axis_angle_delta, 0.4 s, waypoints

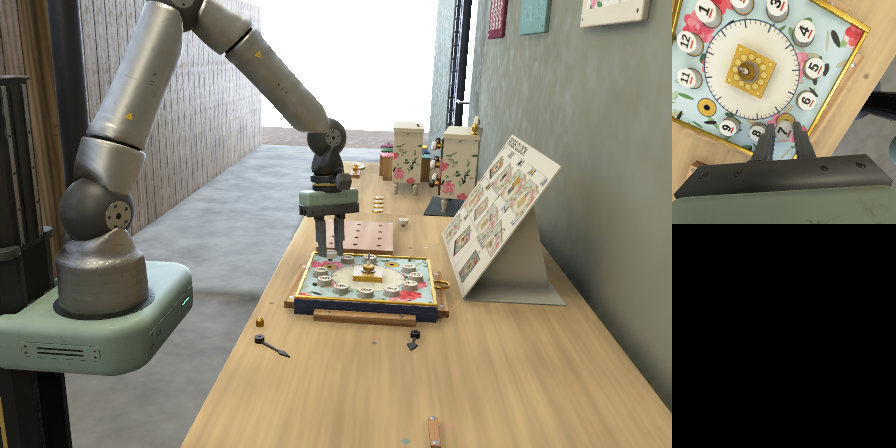R 410 218 65, 7 -11 -99, -86 -51 0, 25. Base. Camera 519 -937 453, -8 96 -28, 100 9 3

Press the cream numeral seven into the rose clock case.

position: 0.0 -0.4 -0.2; rotation: -0.41 -0.04 -0.91 1.6; gripper: 0.0
base: 0.0 0.0 0.0
